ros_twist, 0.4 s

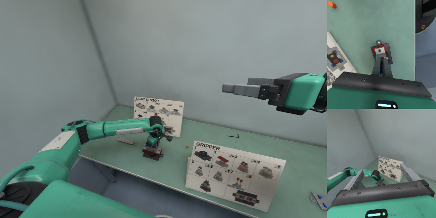R 437 -104 1506, 64 70 -32, 71 -69 -11, 110. L 514 173 991, 0 2 -100, -90 44 1, 8. Base. Head 15 40. Camera 138 22 1637, 74 20 -64, 26 -96 0

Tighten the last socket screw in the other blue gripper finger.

right_twist: {linear: {x: 0.000, y: 0.000, z: 0.000}, angular: {x: 0.00, y: 0.00, z: 0.00}}
right_gripper: {position: 0.110}
left_twist: {linear: {x: 0.000, y: 0.002, z: 0.000}, angular: {x: 0.00, y: 0.00, z: 0.00}}
left_gripper: {position: 0.022}
cmd_vel: {linear: {x: 0.000, y: 0.000}, angular: {z: 0.000}}
head: {pan: 0.00, tilt: 0.00}
